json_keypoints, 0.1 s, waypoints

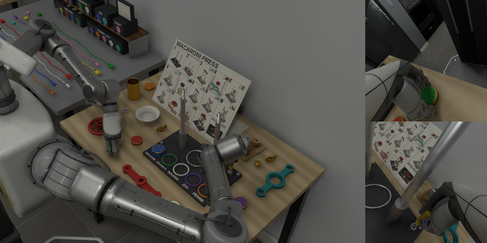R 637 -307 851, 8 5 -100, 92 38 9, 7, tips 16 37 134, 26 60 135, 6 60 135, -11 47 60. L 394 100 776, 0 -1 -100, 51 86 -1, 41, tips 14 -21 134, 26 -77 136, 6 -78 135, -11 -47 60. Base. Camera -134 -847 1869, 52 53 -67, 73 -68 2
{"right": {"points": [628.5, -313.4, 970.1, 625.3, -312.4, 849.4, 649.7, -302.3, 851.8], "thumb": [16.4, 37.4, 133.7], "index": [25.6, 60.1, 135.3], "middle": [6.4, 60.1, 135.1], "ring": [-10.6, 46.9, 60.2]}, "left": {"points": [394.2, 100.9, 895.9, 409.5, 126.4, 775.7, 378.7, 74.0, 776.0], "thumb": [13.6, -20.5, 134.0], "index": [26.2, -77.3, 135.6], "middle": [6.2, -77.7, 135.3], "ring": [-10.7, -47.1, 60.2]}, "base": [0.0, 0.0, 0.000]}

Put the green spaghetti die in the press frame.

{"right": {"points": [635.4, -309.9, 970.2, 624.7, -312.2, 850.3, 643.2, -304.5, 850.2], "thumb": [14.4, 41.8, 132.6], "index": [24.6, 56.1, 133.8], "middle": [6.4, 57.6, 134.1], "ring": [-10.6, 47.0, 60.3]}, "left": {"points": [394.3, 100.9, 895.3, 406.1, 120.2, 775.2, 382.5, 80.2, 775.4], "thumb": [15.4, -42.2, 129.4], "index": [24.6, -65.8, 133.3], "middle": [6.6, -67.1, 132.2], "ring": [-10.7, -46.4, 60.5]}, "base": [-0.2, 0.2, 0.001]}
